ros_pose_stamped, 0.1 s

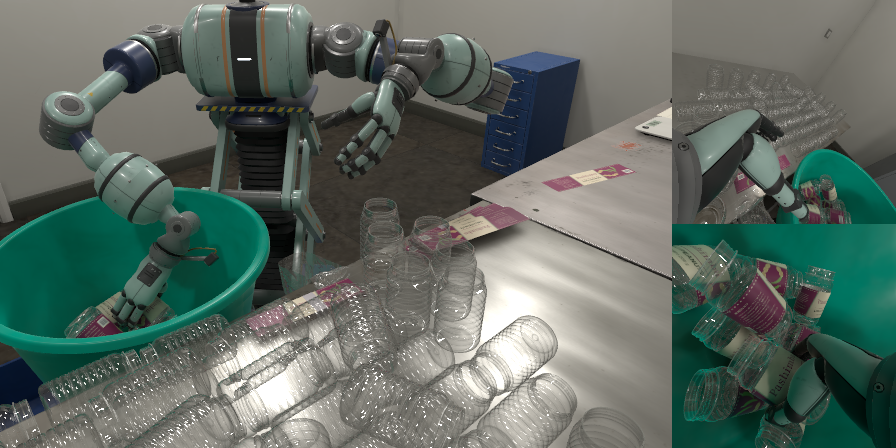R 514 -167 621, -28 -43 -86, 93 -33 -14, 61, tips 16 8 124, 20 84 126, 3 83 125, -13 83 121. L 550 257 1028, 18 -82 -54, -93 -32 18, 96, tips 15 12 123, 21 -104 125, 4 -106 126, -13 -107 121. Camera 1375 352 1353, -86 -10 -50, -11 99 -2
right_pose: {position: {x: 0.5141, y: -0.1670, z: 0.6214}, orientation: {x: 0.778, y: 0.570, z: -0.249, w: 0.091}}
right_gripper: {position: 0.0608}
right_thumb: {thumb_x: 0.0165, thumb_y: 0.0077, thumb_z: 0.1241}
right_index: {index_x: 0.0201, index_y: 0.0841, index_z: 0.1258}
right_middle: {middle_x: 0.0034, middle_y: 0.0829, middle_z: 0.1252}
right_ring: {ring_x: -0.0126, ring_y: 0.0832, ring_z: 0.1214}
left_pose: {position: {x: 0.5503, y: 0.2574, z: 1.0285}, orientation: {x: 0.739, y: -0.472, z: 0.339, w: 0.340}}
left_gripper: {position: 0.0960}
left_thumb: {thumb_x: 0.0148, thumb_y: 0.0124, thumb_z: 0.1229}
left_index: {index_x: 0.0211, index_y: -0.1043, index_z: 0.1247}
left_middle: {middle_x: 0.0039, middle_y: -0.1060, middle_z: 0.1257}
left_ring: {ring_x: -0.0129, ring_y: -0.1066, ring_z: 0.1211}

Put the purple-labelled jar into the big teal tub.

right_pose: {position: {x: 0.5135, y: -0.1673, z: 0.6314}, orientation: {x: 0.778, y: 0.570, z: -0.249, w: 0.092}}
right_gripper: {position: 0.0799}
right_thumb: {thumb_x: 0.0155, thumb_y: -0.0023, thumb_z: 0.1241}
right_index: {index_x: 0.0201, index_y: 0.0951, index_z: 0.1248}
right_middle: {middle_x: 0.0044, middle_y: 0.0949, middle_z: 0.1252}
right_ring: {ring_x: -0.0126, ring_y: 0.0942, ring_z: 0.1214}
left_thumb: {thumb_x: 0.0156, thumb_y: 0.0124, thumb_z: 0.1236}
left_index: {index_x: 0.0211, index_y: -0.1057, index_z: 0.1242}
left_middle: {middle_x: 0.0039, middle_y: -0.1056, middle_z: 0.1256}
left_ring: {ring_x: -0.0129, ring_y: -0.1068, ring_z: 0.1211}
